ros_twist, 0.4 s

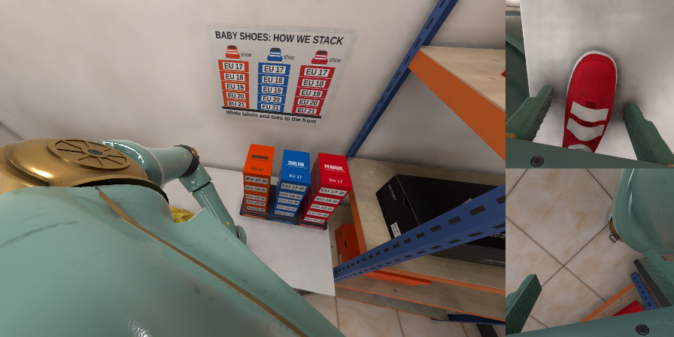R 26 -310 561, 0 0 -100, 1 100 0, 110. L 172 209 738, 0 -1 -100, 93 35 -1, 76. Base. Head 41 50. Camera 86 50 1507, 48 42 -77, 65 -76 0

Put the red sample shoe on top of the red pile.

right_twist: {linear: {x: 0.000, y: 0.000, z: 0.000}, angular: {x: 0.00, y: 0.00, z: 0.00}}
right_gripper: {position: 0.110}
left_twist: {linear: {x: 0.000, y: 0.000, z: -0.001}, angular: {x: 0.00, y: 0.00, z: 0.00}}
left_gripper: {position: 0.058}
cmd_vel: {linear: {x: 0.000, y: 0.000}, angular: {z: 0.000}}
head: {pan: 0.00, tilt: 0.00}
